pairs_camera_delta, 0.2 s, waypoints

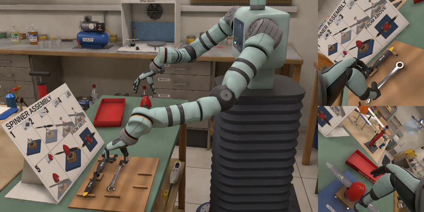R -67 -70 1651, 2 93 37, -98 -6 18, 80, tips 13 -7 104, 18 86 105, 3 86 105. L -149 202 1194, 1 92 38, 99 4 -11, 14, tips 14 -21 90, 14 -58 91, 6 -36 62. Base. Camera 683, -1 -93 -36

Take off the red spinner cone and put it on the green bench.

R: position x=+0 y=+0 z=+0 rotation rx=-0.2 ry=-0.1 rz=+0.2 thumb thumb_x=+0 thumb_y=+0 thumb_z=+0 index index_x=+0 index_y=+0 index_z=+0 | L: position x=-11 y=+20 z=-12 rotation rx=-1.0 ry=+0.0 rz=+0.1 grip=+1 thumb thumb_x=+0 thumb_y=+0 thumb_z=+0 index index_x=+0 index_y=+0 index_z=+0 middle middle_x=+0 middle_y=+0 middle_z=+1 | base forward=+0 left=+0 turn_left=+0.0
